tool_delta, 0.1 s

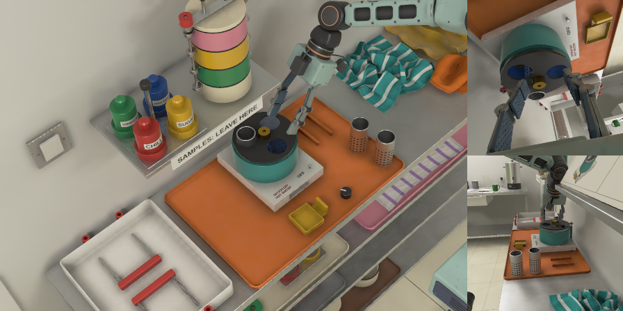R 29 1291 1132, -45 82 -35, 57 -3 -82, 66. Base. Camera 1474, -6 78 62, 100 7 0

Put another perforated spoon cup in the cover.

R540532481503509509500 B500500500
